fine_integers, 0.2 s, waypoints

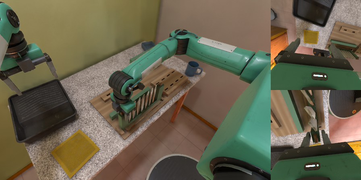R 479 109 139, 0 0 -100, -100 4 0, 40. L 680 319 353, 0 0 -100, 0 -100 0, 110. Camera 201 340 701, 45 -50 -74, -72 -70 3
47921,10886,13869,21722,-22649,37,4013,67958,31940,35281,-31415,-20,26,11000

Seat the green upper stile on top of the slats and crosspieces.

48029,10881,17171,21716,-22653,35,4013,67966,31959,35231,-31407,-22,17,11000
